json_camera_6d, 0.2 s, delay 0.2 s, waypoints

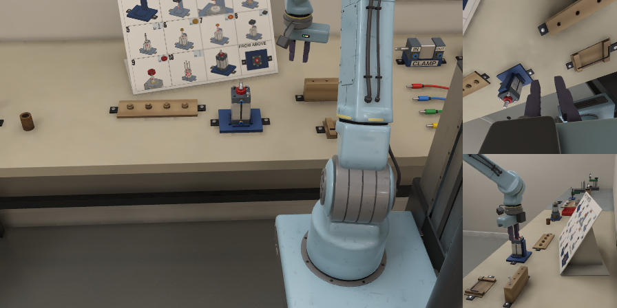R 156 -245 1406, -1 75 66, 98 15 -16, 22. Camera 901, 1 -75 -66
{"arm": {"position": [0.156, -0.245, 1.406], "rotation": [0.215, -0.640, 0.738, 0.977, 0.147, -0.157], "gripper": 0.022}}

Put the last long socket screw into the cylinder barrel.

{"arm": {"position": [0.221, -0.259, 1.421], "rotation": [0.215, -0.640, 0.738, 0.977, 0.146, -0.158], "gripper": 0.022}}
